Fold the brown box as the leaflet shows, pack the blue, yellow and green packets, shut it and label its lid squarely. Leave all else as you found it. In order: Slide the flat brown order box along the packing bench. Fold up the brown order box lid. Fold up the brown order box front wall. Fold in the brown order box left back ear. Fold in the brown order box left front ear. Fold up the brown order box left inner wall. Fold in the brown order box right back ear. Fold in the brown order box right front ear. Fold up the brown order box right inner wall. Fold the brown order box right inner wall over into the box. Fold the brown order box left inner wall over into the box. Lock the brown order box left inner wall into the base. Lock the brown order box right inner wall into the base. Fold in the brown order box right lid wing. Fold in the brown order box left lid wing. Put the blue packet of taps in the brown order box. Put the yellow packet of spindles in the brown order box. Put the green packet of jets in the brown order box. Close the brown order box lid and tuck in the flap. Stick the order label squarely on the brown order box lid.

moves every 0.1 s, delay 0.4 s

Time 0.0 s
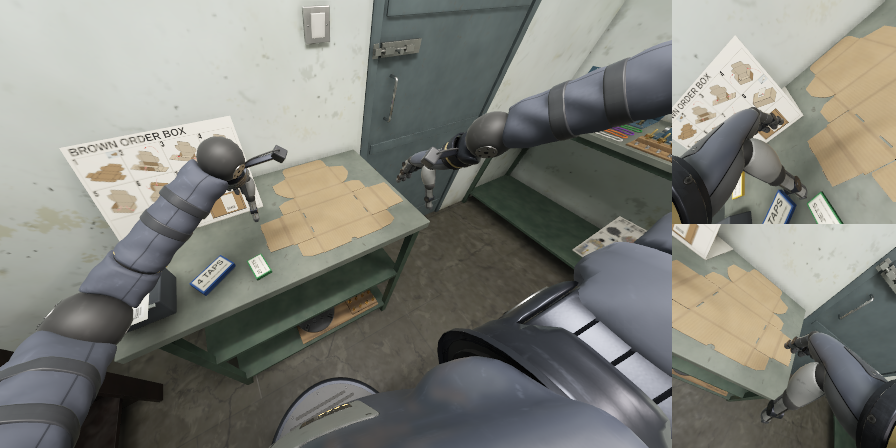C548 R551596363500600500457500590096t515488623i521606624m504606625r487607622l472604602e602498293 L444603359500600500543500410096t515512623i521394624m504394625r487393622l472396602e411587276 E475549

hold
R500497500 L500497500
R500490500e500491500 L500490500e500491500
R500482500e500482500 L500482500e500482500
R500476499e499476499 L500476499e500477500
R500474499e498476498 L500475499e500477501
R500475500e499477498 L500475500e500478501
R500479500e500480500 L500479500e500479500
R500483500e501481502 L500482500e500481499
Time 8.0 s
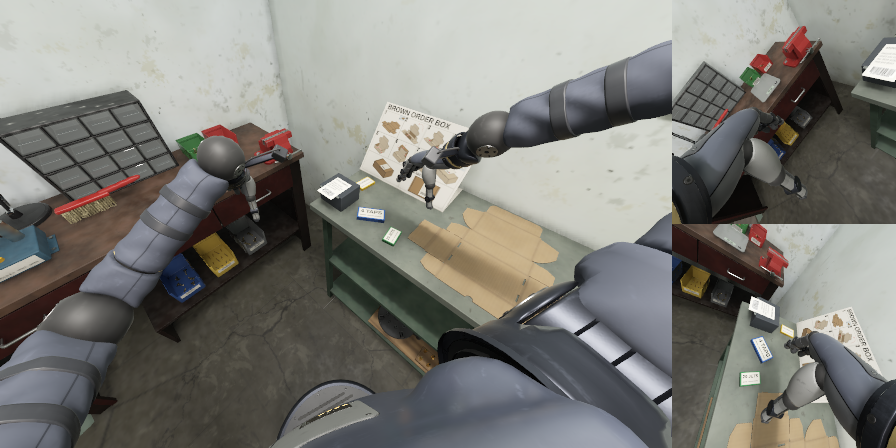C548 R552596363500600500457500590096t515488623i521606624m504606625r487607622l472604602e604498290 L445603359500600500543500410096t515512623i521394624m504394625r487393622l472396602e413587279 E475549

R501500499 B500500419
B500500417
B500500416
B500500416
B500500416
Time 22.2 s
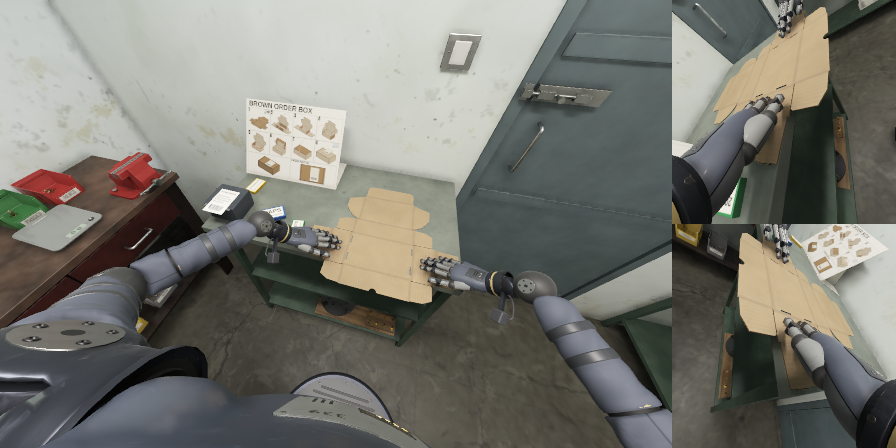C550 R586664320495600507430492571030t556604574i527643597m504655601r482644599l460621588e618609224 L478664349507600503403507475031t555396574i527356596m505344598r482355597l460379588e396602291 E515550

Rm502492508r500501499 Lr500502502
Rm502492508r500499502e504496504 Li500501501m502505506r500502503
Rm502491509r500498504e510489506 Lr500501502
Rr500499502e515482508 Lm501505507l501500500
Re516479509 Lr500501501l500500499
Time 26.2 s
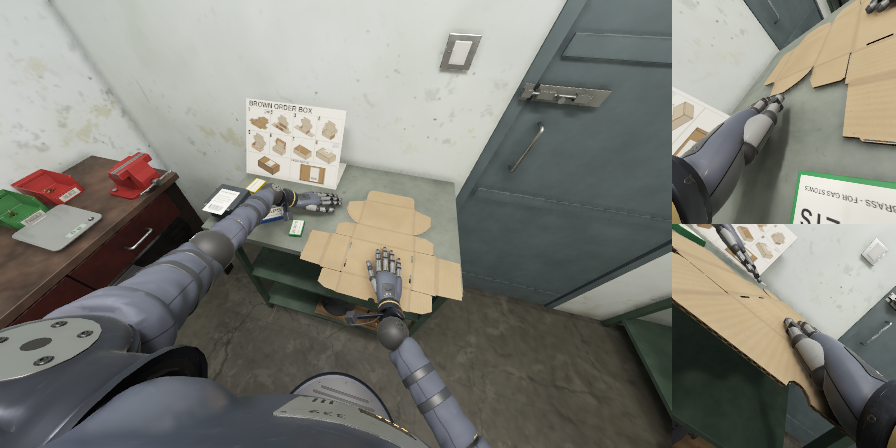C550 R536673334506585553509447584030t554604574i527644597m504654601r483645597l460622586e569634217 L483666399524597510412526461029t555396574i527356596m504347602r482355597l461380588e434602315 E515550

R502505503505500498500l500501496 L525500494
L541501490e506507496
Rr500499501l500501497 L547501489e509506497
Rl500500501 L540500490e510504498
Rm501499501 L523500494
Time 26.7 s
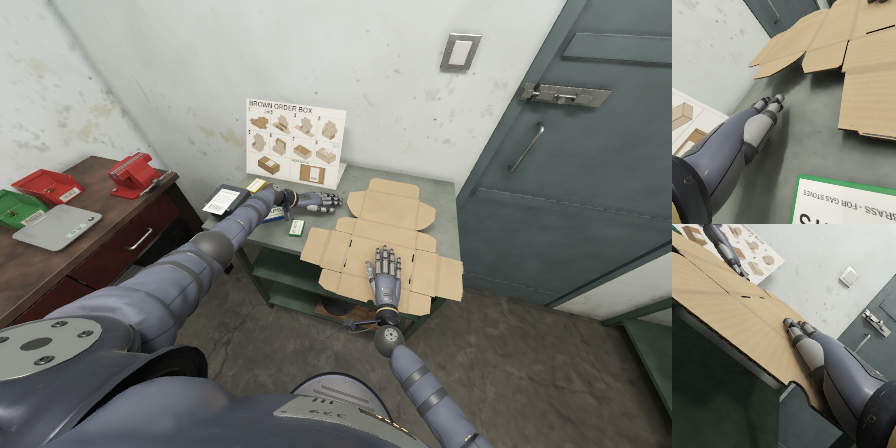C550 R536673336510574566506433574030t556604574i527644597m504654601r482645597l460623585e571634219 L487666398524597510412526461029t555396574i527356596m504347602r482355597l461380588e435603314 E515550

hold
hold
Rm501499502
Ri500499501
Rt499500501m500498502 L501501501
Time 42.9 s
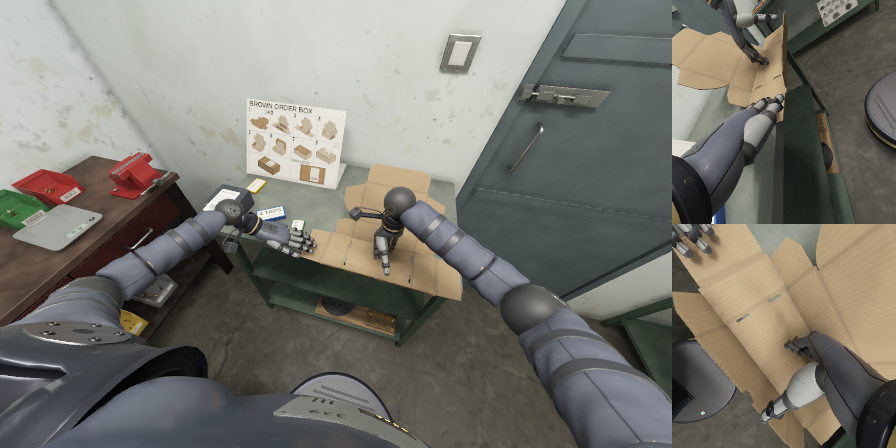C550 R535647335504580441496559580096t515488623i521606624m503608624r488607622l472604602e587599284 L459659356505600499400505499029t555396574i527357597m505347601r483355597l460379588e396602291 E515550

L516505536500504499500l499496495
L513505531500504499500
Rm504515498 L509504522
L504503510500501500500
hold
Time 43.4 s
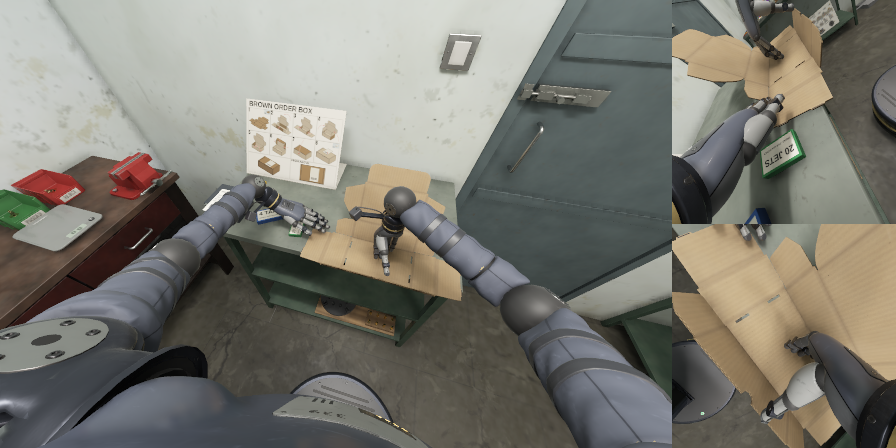C550 R535647335504580441496559580096t515488623i521606624m504607625r488607622l472604602e586599284 L469661379510600498401510513029t555396574i527357597m504347601r483355597l461381590e422600313 E515550

hold
hold
hold
hold
hold
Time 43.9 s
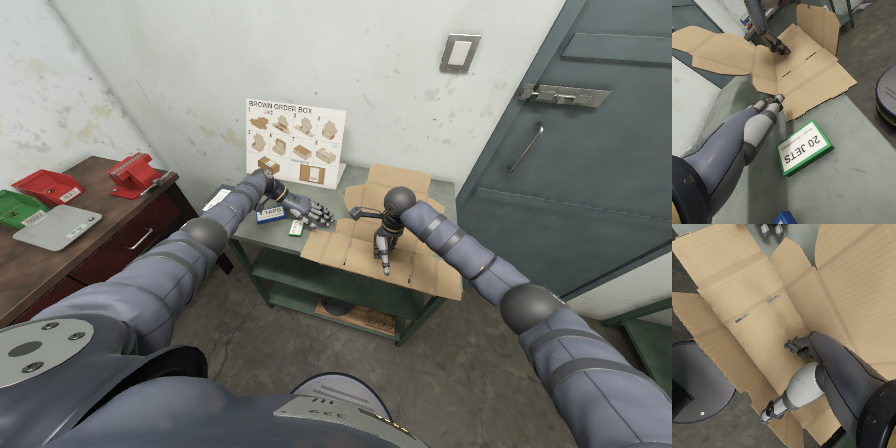C550 R535647336504581441496559580096t515488623i521606624m504607625r488607622l472604602e586599284 L471661384511599498402511516029t555396574i527357597m505347601r483355597l460380588e432596319 E515550

hold
Rm503514498 L513503502500502500500
L526505502500504500500l500498497
L529505500500504501500
L521504497500503501500
L511502487
Rm504519497 L504498479500502500500i503496496
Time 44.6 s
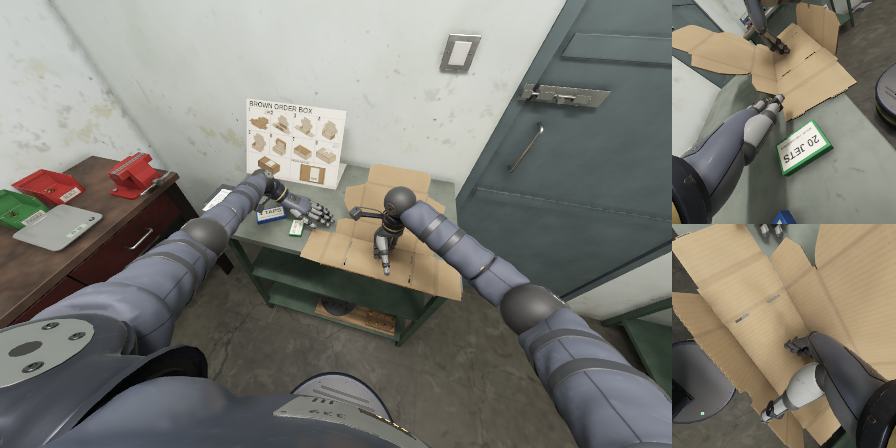C550 R535647336504580441496559580096t515488623i521606624m504607625r488607622l472604602e587599284 L475662384511599498402511517029t555396574i527357597m504347601r483355597l460379588e437595320 E515550

R500512494i501502499m504521496 L504493474i504494494
Ri501503499m504522495 L507491473i505494493e468513481
Ri501504499m504523495 L510491472i505492492
Rm504524494 L513493472i503492492
Ri501504499m504524494 L515495476i500492491
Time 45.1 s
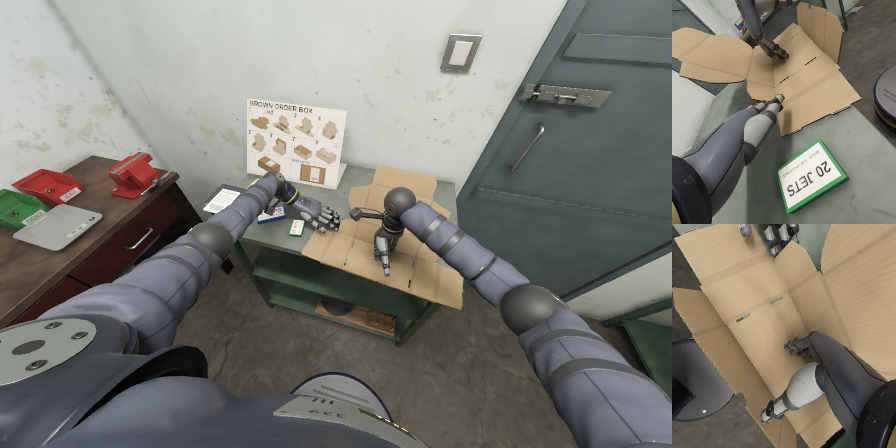C550 R535647335504580440497560580096t515488623i520604625m504602627r488607622l472604602e587600284 L480661379510599498403511521026t555396574i524364604m504347602r483355597l461380588e429601315 E515550

Ri501504498m504525493 L515497480i500496494
R499513497m504525493 L518500484i499499498m501501501
Ri500504498m504526493 L522502489i498501501
Ri500505498m503527492 L525506492
Ri500506498m503528492 L520508495i499499499m501500501
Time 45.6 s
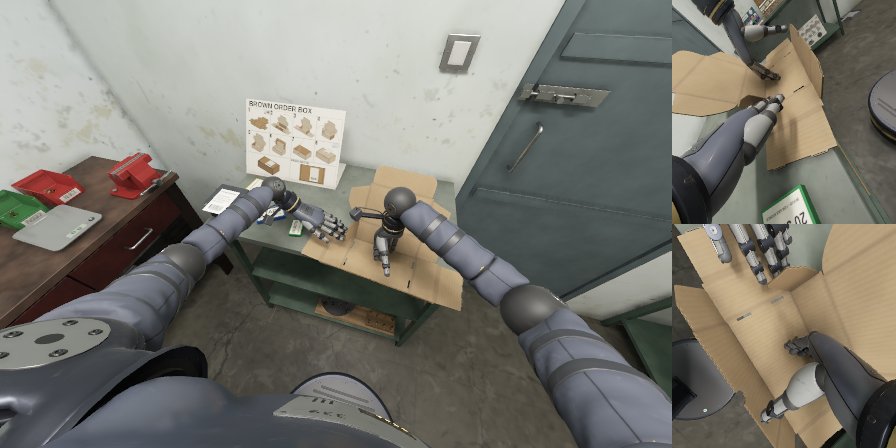C549 R535647335504579439496561579096t515488623i522605625m505603626r488607622l472604602e586600284 L485656365510599498403510522030t555396574i529354594m503347602r483355597l461380588e418606307 E515550

L493508501i500499498
Ri500506498m503529491 L464507506m500498499r500501501
L450506508r499500501
L450505506i500501501
L454503504i500501501r500499500
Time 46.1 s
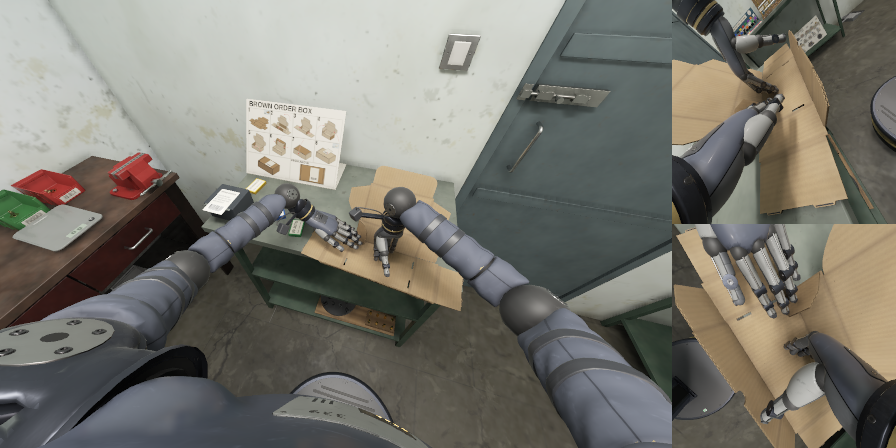C549 R535647335504579439496561579096t515488623i521605625m504603626r488607622l472604602e586600284 L495658359510599498403510522029t555396574i527356597m504348603r483355597l461379588e421608306 E515550

Ri501505498 L458503499
L466505485
L475508470e466495473
Rm503528492 L483509459
L489508455
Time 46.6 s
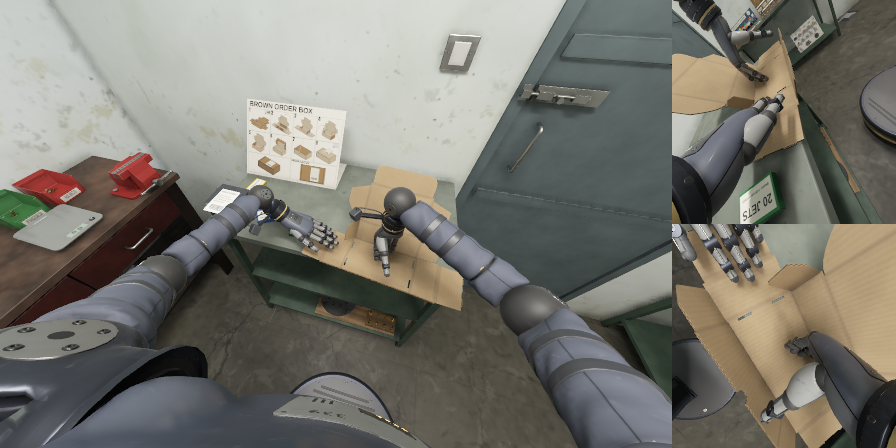C549 R535647335504579439496561579096t515488623i521606624m504605625r488607622l472604602e586600284 L471659360510599498403510522029t555396574i527357597m504346602r482355597l461379588e408605300 E515550

L499506456
L507504461
L507503477
Ri501506498 L503502494
Rm502528492
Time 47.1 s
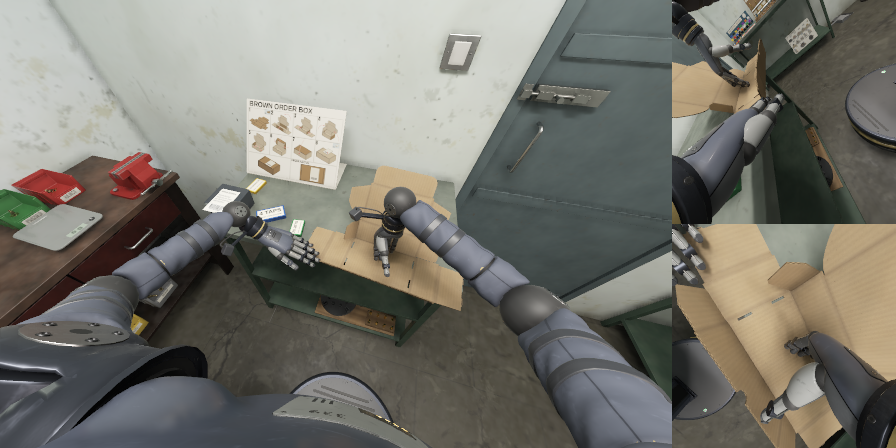C549 R535647335504579439496561579096t515488623i521605624m504605625r488607622l472604602e586600285 L460662341510600498403510522029t555396574i527357597m504346602r483355597l461379588e391602284 E515550

hold
Ri502505498m502528491
hold
hold
L501502504
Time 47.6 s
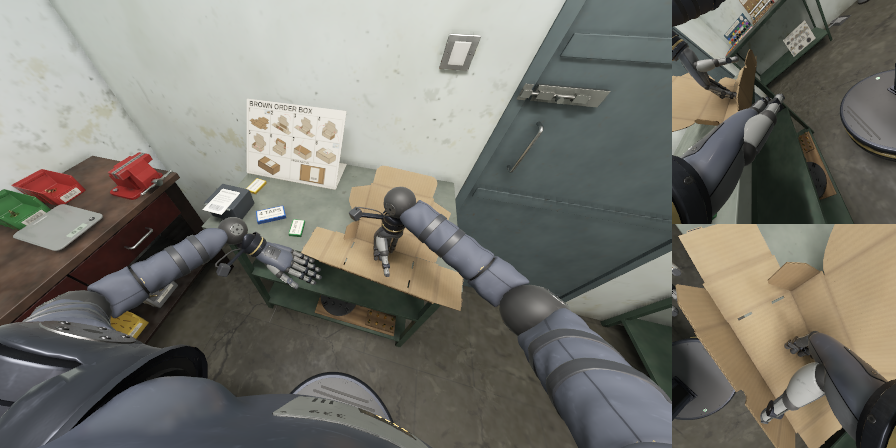C549 R535647335504579439496561579096t515488623i521606624m504605625r488607622l472604602e586600284 L462663332510600498403510522029t555396574i527357597m504346602r483355597l461379588e388601281 E515550

hold
L500502503l500501500
hold
Ri502504499
L505502505l499496495
L513502508
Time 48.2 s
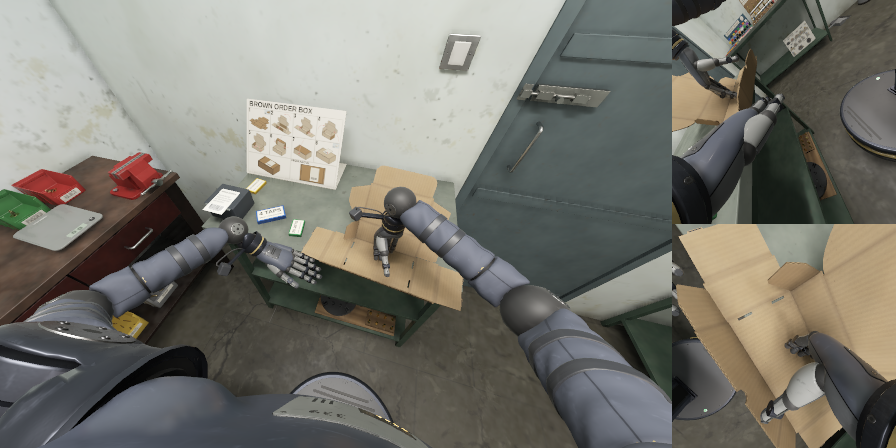C549 R535647335504579439496561579096t515488623i521606624m504605625r488607622l472604602e586600284 L462663332510599498403510522029t555396574i527357597m504346602r483355597l461379588e389601281 E515550

L517501514
Ri502503498 L513500522
L511498526r500499499
L513495526r499501501
Rm501528492 L516492523
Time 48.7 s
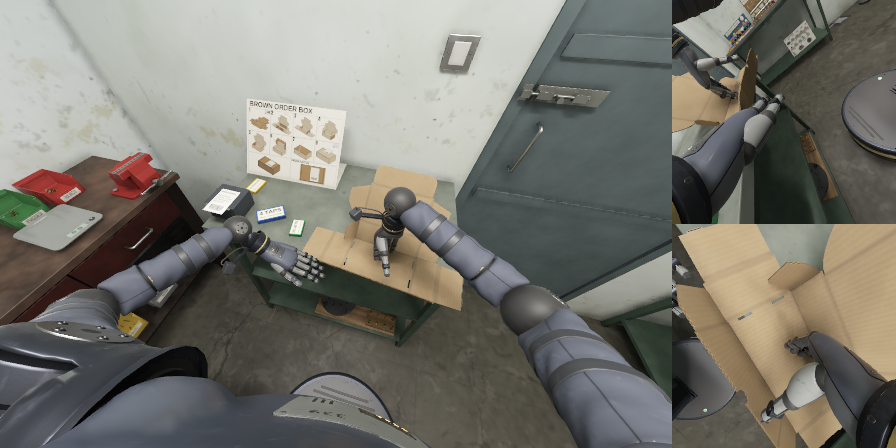C549 R535647335504579439496561579096t515488623i521606624m504605625r488607622l472604602e586600285 L466663334510599498403510522029t555396574i527357597m504346602r483355597l461380589e392604284 E515550

L518491521r498502501
L521493518r498500500
Ri501505498 L523494515m499503502r499498498
L526497511
L529500506m498500499
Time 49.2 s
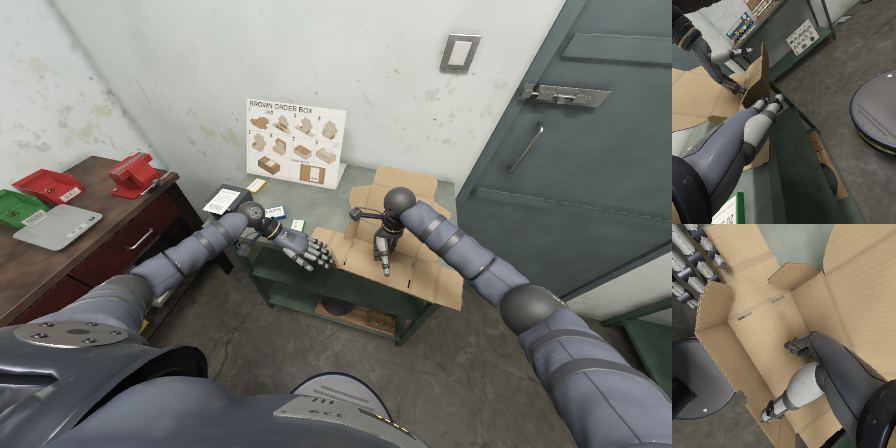C549 R535647335504579439496561579096t515488623i522605624m504604625r488607622l472604602e586600284 L474659346510599498403510522029t555396574i527357597m505347603r483357599l461379588e401606293 E515550

L530503501m498496495
L528505496i500500501m499496495
Ri500505498 L520505495m500498498
Rm502528492 L509504498i500499500m501499500
Li500501500
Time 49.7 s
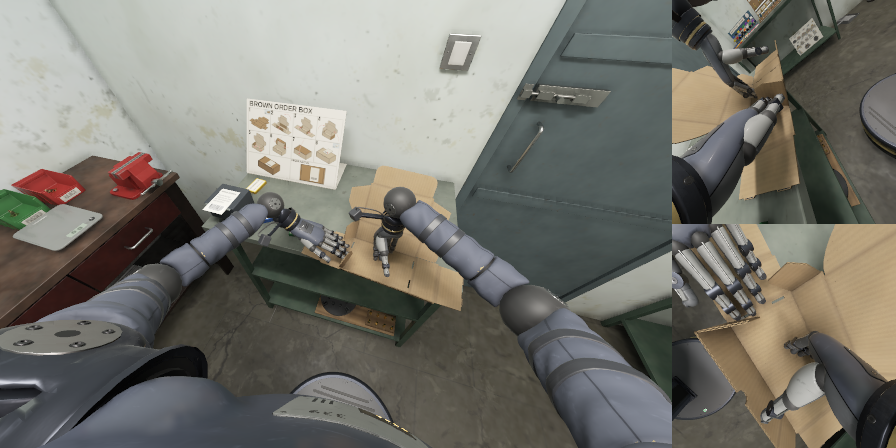C549 R535647335504579439496561579096t515488623i522605624m504604625r488607622l472604602e586600284 L488657349510599498403510522028t555396574i527357597m504349604r482355597l461379588e411609299 E515550

Ri500505498 Li500502502
Li501499498
L496502504
Rm503528492 L479504512i501496494
L462505519499499500500i501496494
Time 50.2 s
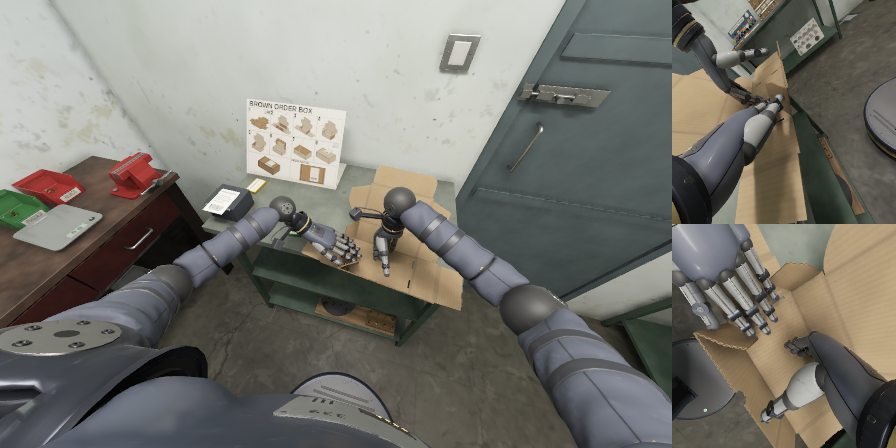C549 R535647335504579439496561579096t515488623i522606624m504605625r488607622l472604602e586600284 L493658348510599498403510522028t555396574i526359600m504346602r482355597l461379588e414610299 E515550

Ri499505498 L458503519499496500500i501497494
L463502516500492501500i500500499
L471501512500488502500
L478499508500485503500i500501500
L481500507500484503500i501496495e480491489
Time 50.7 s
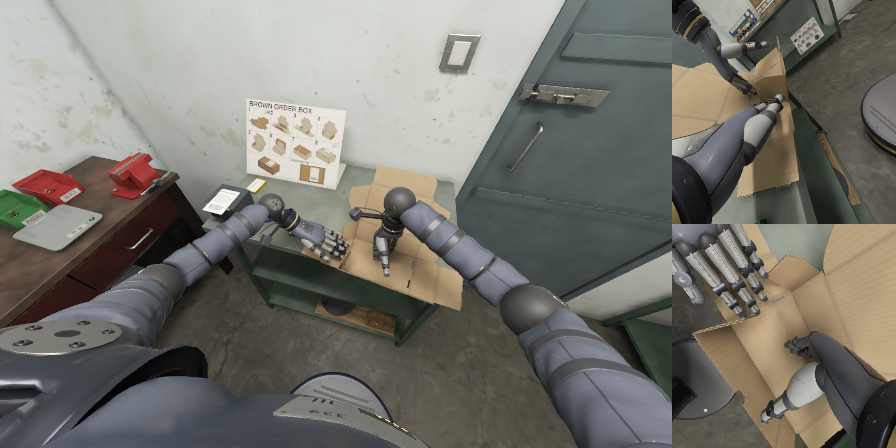C549 R535647335504579439496561579096t515488623i522606624m504605625r488607622l472604602e586600284 L480659353510599498402510519029t555396574i526358599m504346602r482355597l461379588e409608298 E515550

R501513498i499504498 L482503507500485503500l500501500
R501511498m504527492 L486511507499490502500
R501509498 L490518507i500497496
R501508499 L493519506500499500500i500501500l499496495
R500506499i499501500e500497502 L495515503
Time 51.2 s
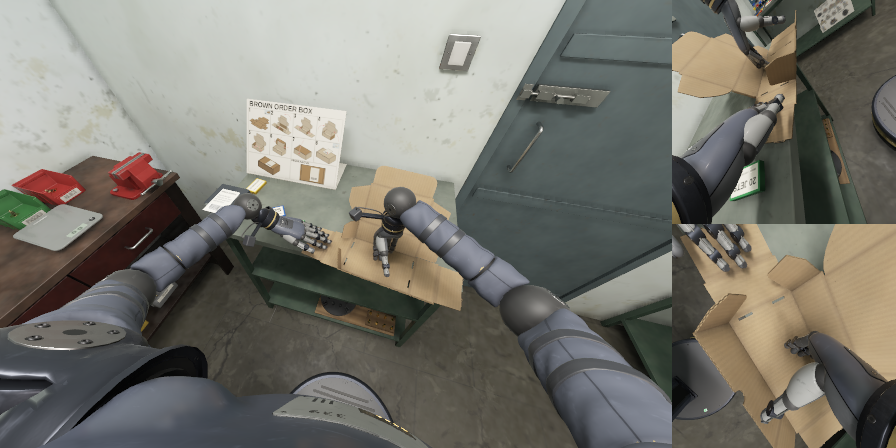C549 R535647335504579439496561579096t515488623i521607624m504605625r488607622l472604602e586600284 L467659356506600501400506493028t555396574i527359601m504346602r482355597l461379588e399604293 E515550

Re501497502 L496511501i499498498
Ri500497501 Li499498498m498503503
Rm503523493 Li499499498r501502502
Ri500497501m502522493 Li500499498m498505505
R500508501 L498506500499499503500r501502502
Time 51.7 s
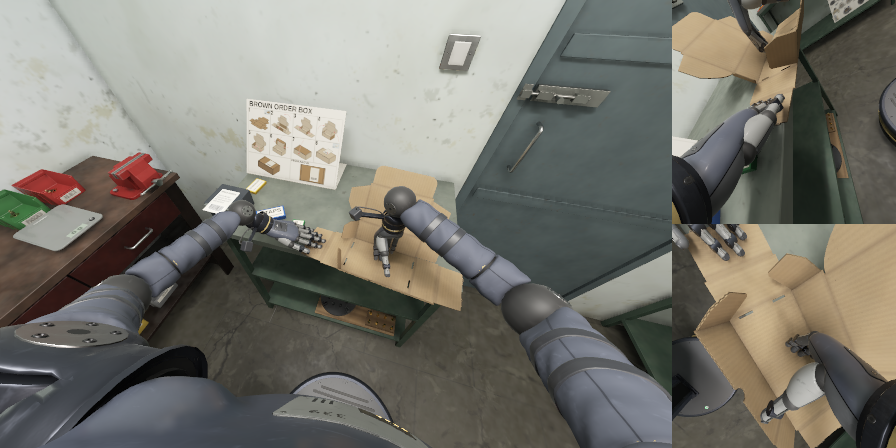C549 R535646334504578438496562578096t515488623i521610623m505609625r488607622l472604602e587598285 L463664358507600501401508490031t555396574i527357598m505344599r482354597l461380589e399605291 E515550

R501508502497497501500m502522493 L498506496498497503500i500500499r500502501
R501508502497495501500m502521493 L497506492498495503500i500500498m498506508r500501501
R502508503498494501500 L496506488499494503500i500500499m499507509r501502502
R502508504498494501500m501522493 L496506485499494503500i501500498r501502502
R503507504498494500500m501523494 L497506485499495503500i502500498
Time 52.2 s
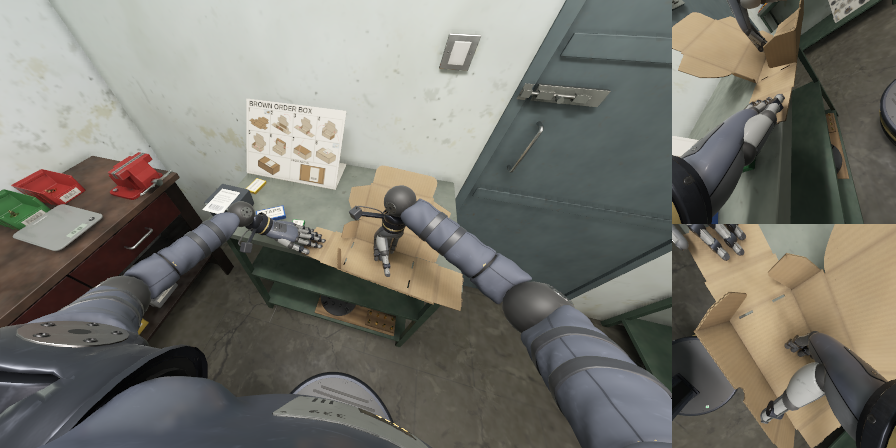C549 R535646334505578438495563578096t515488623i521606624m505608625r488607622l472604602e587598285 L463664357508600501401508488031t555396574i526356596m504343597r482354596l461380588e398605290 E515550

R502507504498495500500m500523494 L497506487499496503500i502499496m502508509r501502502
R502507503 L498506492i502498496m503508509r501501502
Rm499523493 Li502497494m504509510
Li500500501m505510511r501502502
Rm498523493 Li499502504m505510511
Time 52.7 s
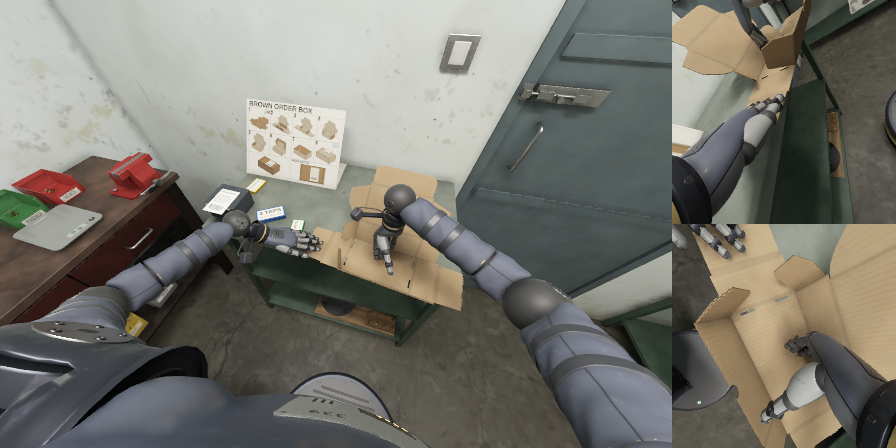C549 R536646335511578438488563577096t515488623i521606624m506606625r488607622l472604602e586597286 L462664351507600502403508477032t555396574i526355596m501344598r482355597l461379588e392604283 E515550

R501506500 Li499503505m506511512
R501504500 Lm506511512r500502503
R501502499m498522494 Li500501501m507512512r500503503
R500499499m498520494 Lm507512512r500502503
R500498500 L499507497498501503500m507512512r500501501
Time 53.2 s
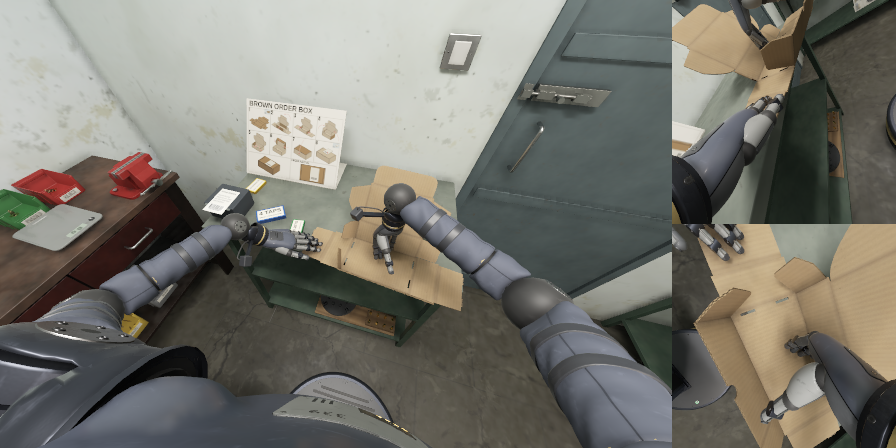C550 R536646336511578438487563577096t515488623i521606624m505608625r488607622l472604602e586597286 L462664350507600503403508476031t555396574i527355596m502344599r483356597l460379588e391604282 E515550

Rm499513495 L498508493498499503500m506512512r500501502
Rm499507497 L498507488498498503500m506512512r499500501
R500502500m499503499 L498507483498497504500m506513513
Rm499501500 L498507482498496504500m506513513r499500500
Rm500498500 L498507483498496504500
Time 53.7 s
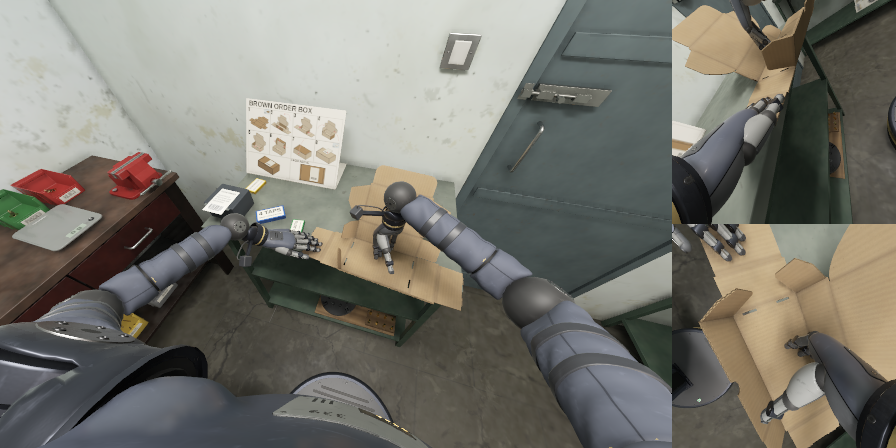C550 R536644335511577438487563576096t515488623i521606624m503619623r488607622l472604602e586596286 L463664349508600503404509474030t555396574i527356597m503345600r483356598l460379588e391603281 E515550

Rm500496501 L498507485497497504500r500501500
Rm500494501 Lm505514514
Rm500493502 Lr500500499
Rm500493502 L499507496m505515515r501501501l500501500
Rm501494501
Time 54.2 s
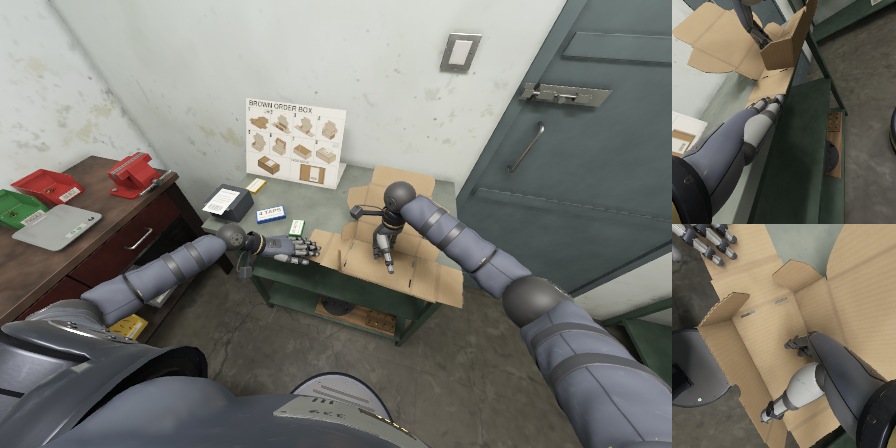C550 R536644334511577437487564576096t515488623i521606624m503617623r488607622l472604602e586596286 L462664342508600503407509465030t555396574i527356597m505345600r482355598l460379588e386601275 E515550

Lm505516515r500500501
Lr500500501l499496495
Lr500499500
Lm504516515
Lr500499499
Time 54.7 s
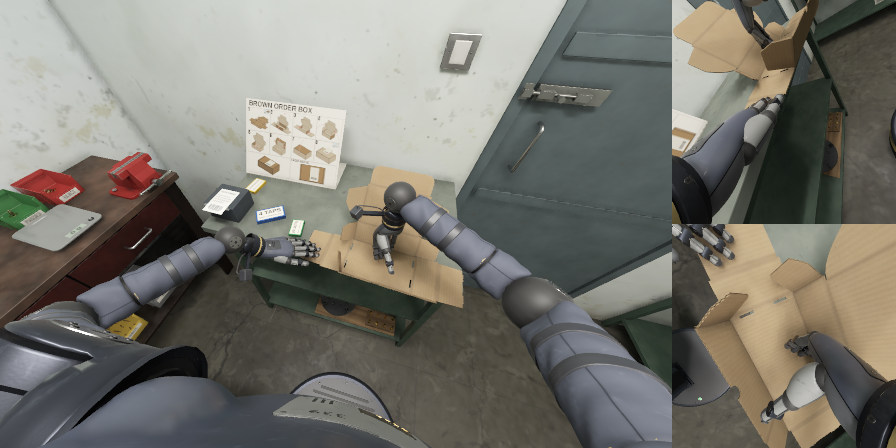C550 R536645334511577437487564576096t515488623i521606624m504607625r488607622l472604602e586596286 L462664342508600503407509465030t555396574i527356597m505345601r482355598l461382591e386601275 E515550

Lr500498498
Lm504516515
hold
hold
Lm504517515
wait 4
Lm503517515
hold
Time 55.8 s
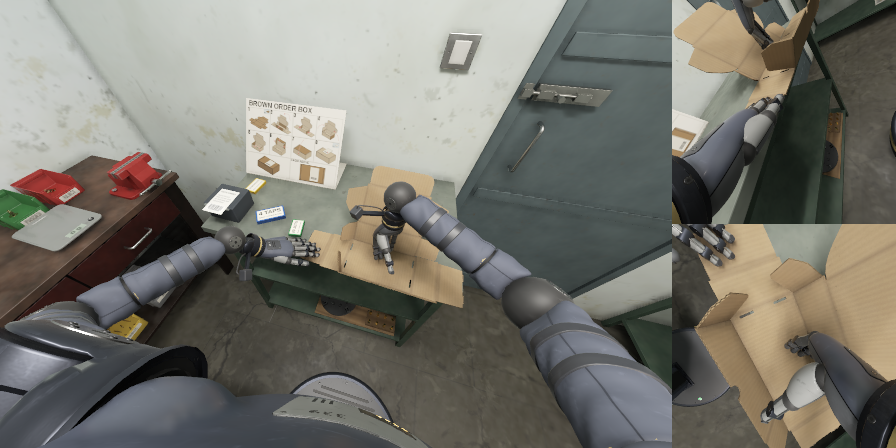C550 R536645334511577437487564576096t515488623i521606624m504607625r488607622l472604602e586596286 L463664342509600504407509465030t555396574i527356597m504346601r482354597l460379588e386601275 E515550

Lm503517516
hold
hold
hold
hold
hold
Lm504518516
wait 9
Ll500501500
hold
R499502500500501500500 L499504496
R499505499500504500500 L503495498l499496495
R499507498500507500500 L501491493498501503500
R500508498499508500500 L490498477500498498500m503514511
R500509497499508500500 L479507463502495494500m501512509
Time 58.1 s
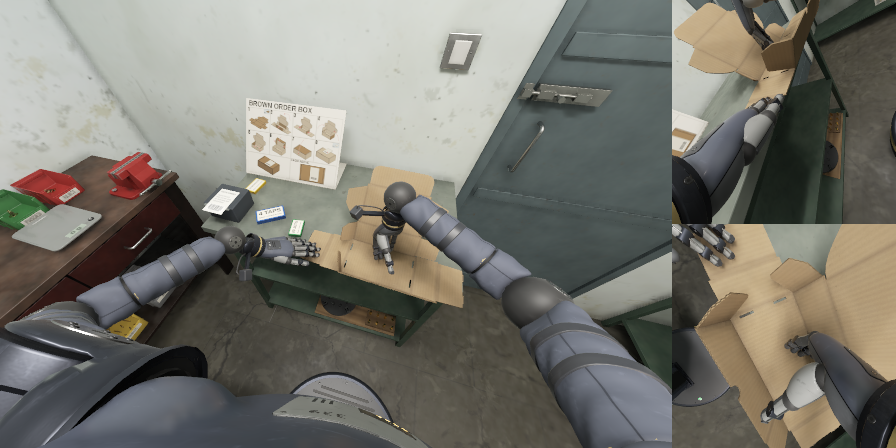C550 R536645334510577437487564576096t515488623i521606624m504607625r488607622l472604602e586596286 L463664342509600503407509465029t555396574i527356597m504347603r482354597l461382591e386601275 E515550

R500512495499508499500 L475510458503493493500m500508506
R501514494498507499500i500503499m499504500r499500500 L479515462503492493500m500506504
Ri500504499 L489524472502489495500m499498498
R503513495495502500500m499505501 L497527485502487496500m498488490
Ri500506498m499506501r499500500 L504524499501488497500m497488491
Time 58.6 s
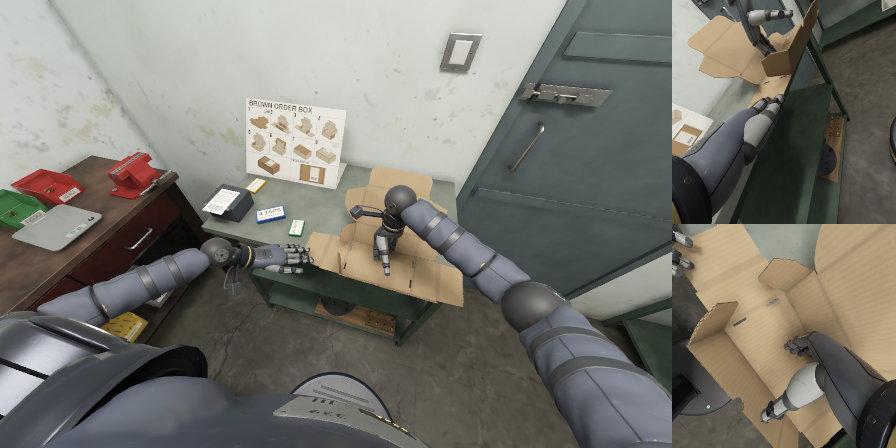C550 R535647335502579438497562578096t515488623i521603625m505604625r488607622l472604602e587599284 L457663330516598507411518459022t555396574i527356597m507361616r482354597l460380588e377591265 E515550

Ri500507497m499507500 L507518512500492499500m498490491
Ri501508497m499508500 L510508524500496500500m499492492
Ri501508497m499509500 L509497527500500500500
Ri501509496 L506482519501505499500m500497497
Rm498510500 L502473512502510498500
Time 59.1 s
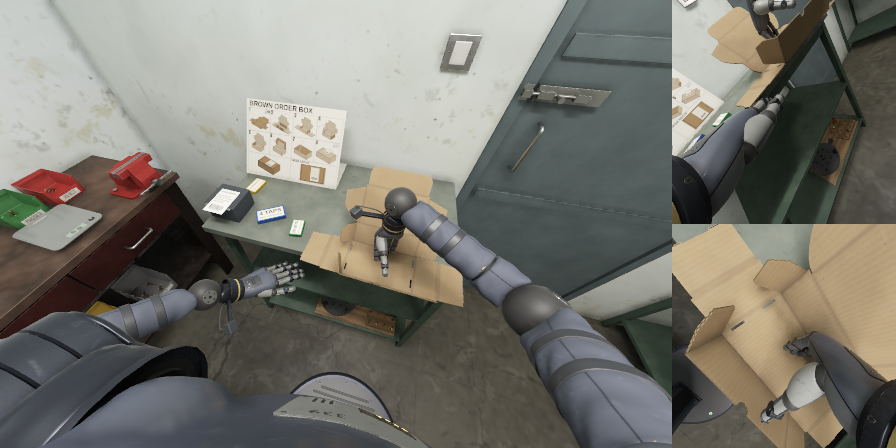C550 R534647335500580439500561580096t515488623i521602625m504603625r488606622l472604602e587599284 L456674324521597515422526443027t555396574i527356597m505352608r482354597l460380588e379596255 E515550

Ri500510496m498511500r499501500 L501474513502513497500
Rm498512500 L502479517501515497500
Ri500510496 L503483519501516497500
Rm498513500 L504486520501517497500
Ri500509496m497513499r501500500 L505486522500517498500
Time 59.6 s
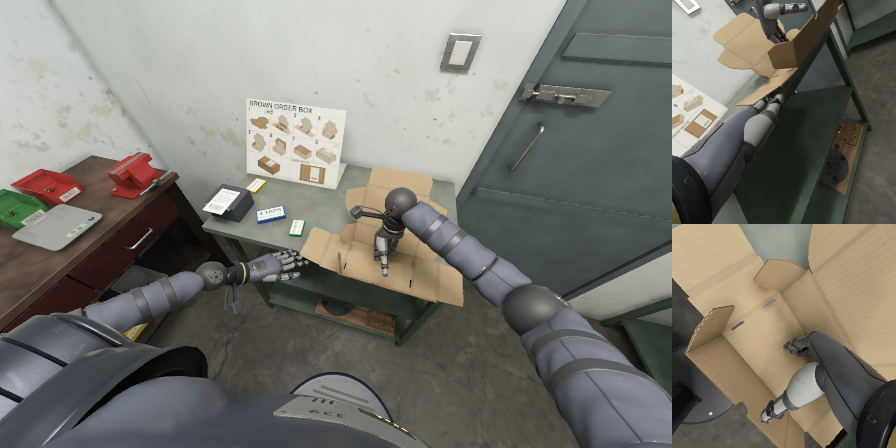C550 R534647335500580440500560580096t515488623i521603625m505603625r487606622l472604602e588599284 L458666333525596514417529453029t555396574i527356597m505347603r482354597l460379588e379594263 E515550

Rm497513499 L507485523500517498500l500498497
Rm497514498 L510486523500518499500i499498498
L512487522499518500500
Ri501506497m498515497 L514486522499518500500
Rm498516497 L516486521499518500500i500498498
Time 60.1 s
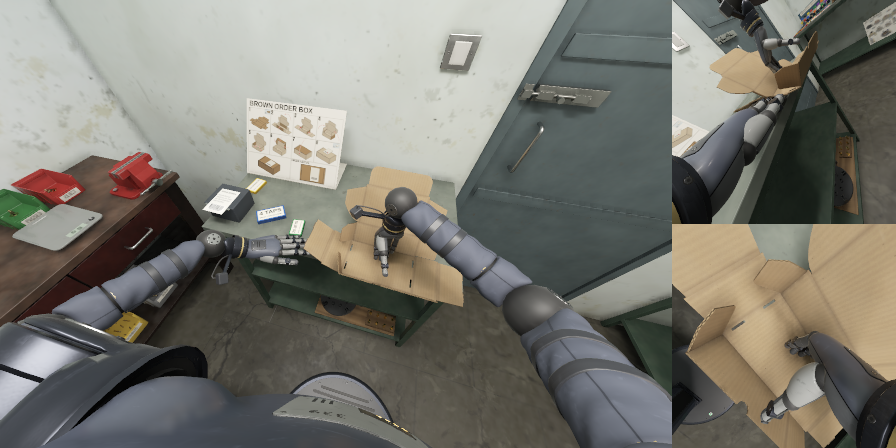C550 R534647335500580440500560580096t515488623i521607624m504603626r487607622l472604602e588599284 L460657343533594507408534482029t555396574i527358598m505347602r482354597l460379588e385601273 E515550

L519486519500516500500i500501500
Ri501505498m497517497 L523486517500513500500m499498498
Rm497518497 L528486513500510500500m499498497
L532487508500507501500
Ri501504498m497518496 L534490501m499498497
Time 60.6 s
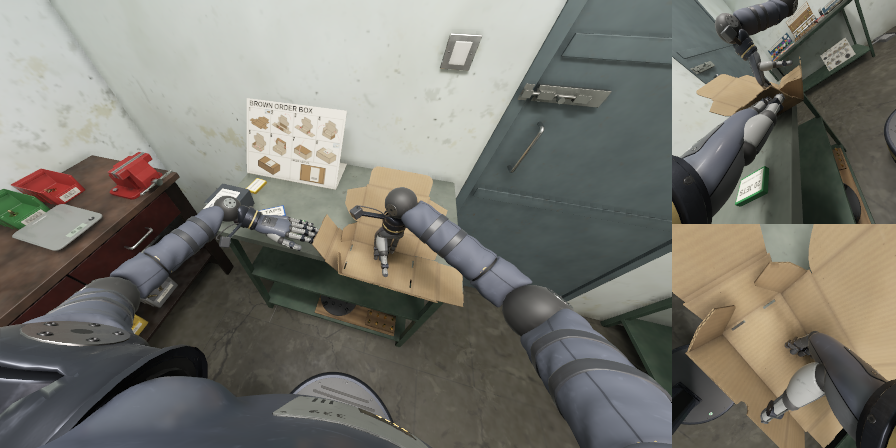C550 R534647335499580440500560580096t515488623i521607624m504603626r488607622l472604602e588599284 L468649353534594495407535513029t555396574i526355596m505348603r482354597l461380588e399604292 E515550

Ri501503499m497519496 L530493498499501500500
L515495500m499499499
Ri501503499m497520496 L497494505
Ri501502499 L481491510
Rm497520495 L474488511500499501500e485487500
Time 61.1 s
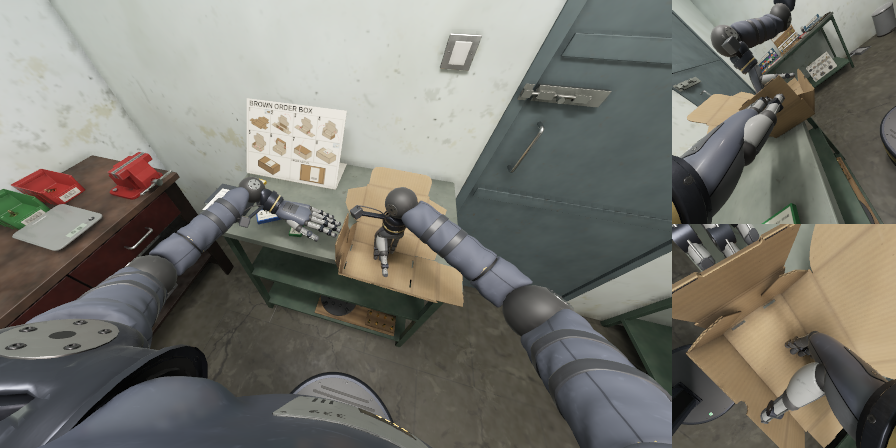C550 R534647335499580440500560580096t515488623i521608623m504604626r488607622l472604602e588599284 L483643356533594491409534524029t555396574i526357596m504346601r482354597l461380588e409605301 E515550

Ri501501500m497521495 L475486507500496502500
Ri501500500 L480483501501494505500m501500500
Ri501499501 L484480496501491508500
L490480494501490507500
Rm497523494 L496489496500494504500m500501501
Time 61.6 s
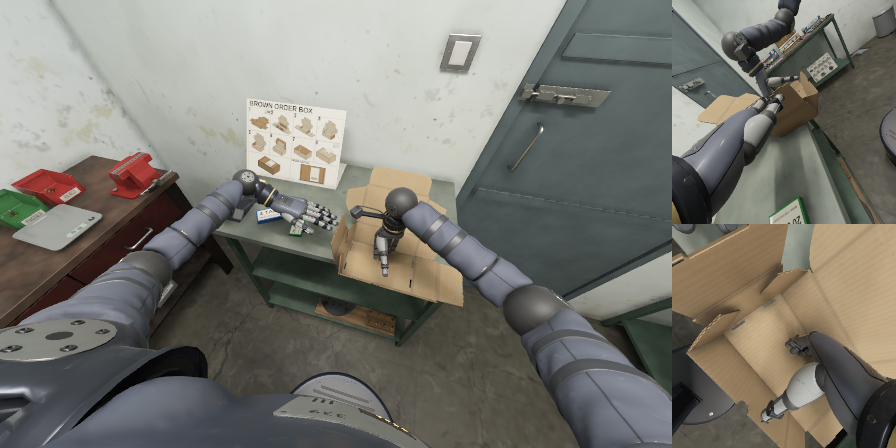C550 R534646335499580440500560580096t515488623i521609623m504605626r488607622l472604602e588599284 L475636358532594492408533521029t555396574i526357596m504346601r482354597l461379588e404600301 E515550

Ri500499500
Ri500498501
Ri500497501m497523494
Ri500496501 L501501502500500500500
Ri500496501 L501501502l499497497
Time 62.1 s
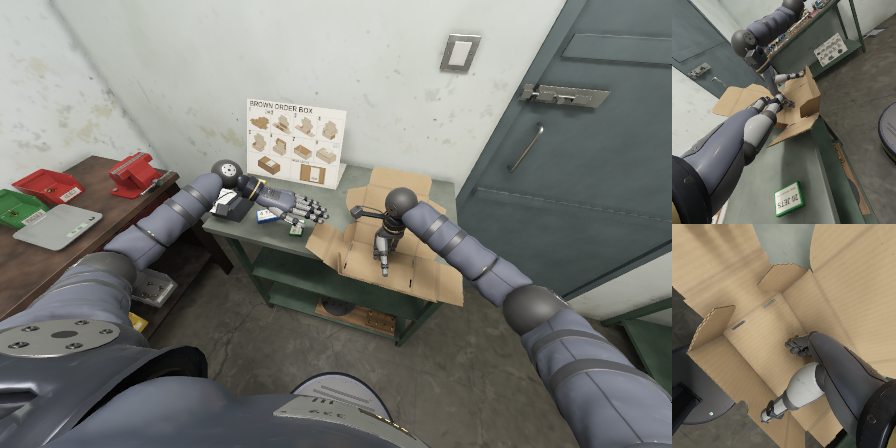C549 R534646335499580440500560580096t515488623i521609623m504605626r488607622l472604602e588599284 L469629356524597497404524511029t555396574i526357596m504347602r482354597l461379588e395595297 E515550

Rm497524493 Lt507505502i500503504m500501501
Lt522527517i498511513m500510510r501504504l500499498
Ri500501500 Lt518556535i496526522m500526518r502512512l503504505
Rm497525493 Lt489582546i496529521m500536519r504527519l507510511
Lt443590534m500532512r504530517l509513513
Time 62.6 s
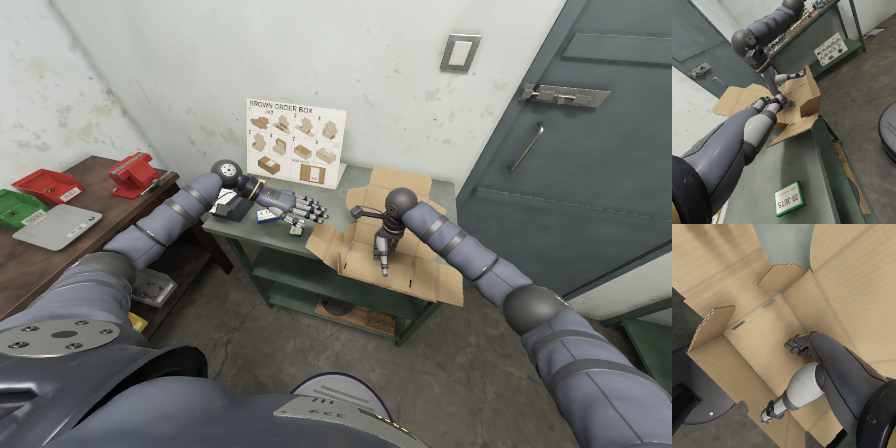C550 R534647335499580440500560580096t515488623i521605624m504605625r488607622l472604602e588599284 L469629356524597497404524511030t556397575i526357597m504347602r482354597l460377586e395595297 E515550

Lt444564516i499512506m500521506r503523510l508514511
Lt466531501i499505502m500511502r501512504
Lt488513497l503505504
Ri500502499m497524494 Lt493505498
R504510499
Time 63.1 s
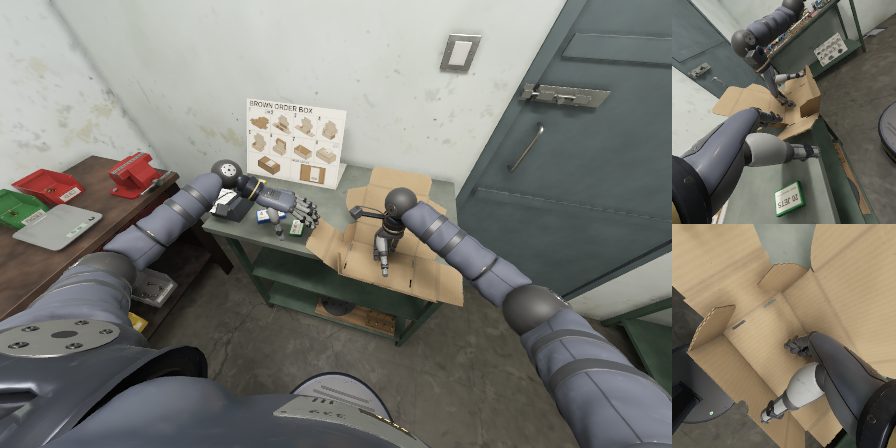C549 R534647334500579439500561579096t515488623i521605624m504605625r488607622l472604602e588599284 L469629356524597497404524511094t530500626i522392623m505389624r487388621l469391599e395595297 E515550

R505505503
R506504506 Lt499500500
R507503508i500500501 L502500502
R505495505i500499501m496521494e503488507 L510494495500495503500
R504482500e509482507 L520487485500489505500
